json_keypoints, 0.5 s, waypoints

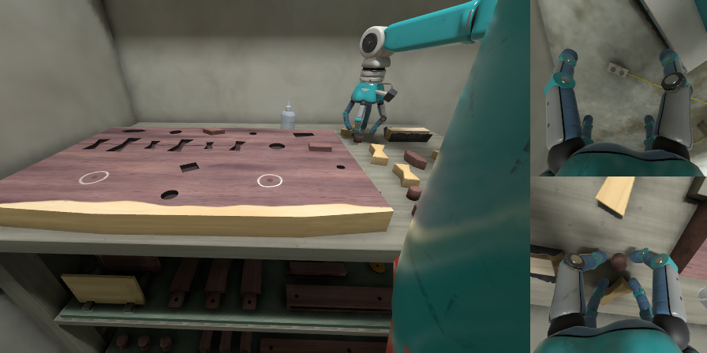R 292 -736 843, -1 -1 -100, 100 4 -1, 48, tips 0 -31 124, 30 0 124, 0 31 123, -31 0 123. L 44 375 378, 0 0 -100, 0 -100 0, 126, tips 0 73 123, 73 0 123, 0 -73 123, -73 0 123. Base. Head -52 30. Camera 132 -71 1040, 53 -68 -50, -79 -61 0
{"right": {"points": [293.2, -735.1, 962.7, 258.1, -737.3, 843.0, 325.9, -734.6, 842.3], "thumb": [0.0, -30.7, 123.7], "index": [30.4, 0.0, 123.7], "middle": [0.0, 30.5, 123.4], "ring": [-30.6, 0.0, 123.5]}, "left": {"points": [44.5, 374.9, 498.4, 44.3, 301.7, 378.5, 44.6, 447.8, 378.3], "thumb": [0.0, 72.7, 123.1], "index": [72.8, 0.0, 123.1], "middle": [0.0, -72.8, 123.1], "ring": [-72.8, 0.0, 123.1]}, "base": [0.0, 0.0, 0.000], "head": [-0.909, 0.527]}

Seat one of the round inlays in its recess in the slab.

{"right": {"points": [295.0, -734.6, 945.5, 265.9, -736.6, 825.9, 321.6, -734.4, 825.2], "thumb": [0.0, -24.7, 123.7], "index": [24.4, 0.0, 123.7], "middle": [0.0, 24.5, 123.4], "ring": [-24.6, 0.0, 123.5]}, "base": [0.0, -0.1, 0.000]}
